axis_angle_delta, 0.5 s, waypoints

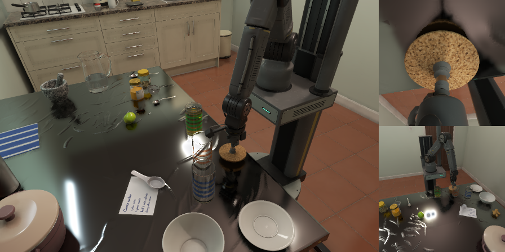R 395 190 26, 0 0 -100, 0 -100 0, 0. Base. Camera 809 721 632, -34 -73 -59, -90 44 -4

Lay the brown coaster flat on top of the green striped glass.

position: 0.3 -1.0 11.5; rotation: -0.59 0.46 -0.67 0.1
base: 0.0 0.0 0.0
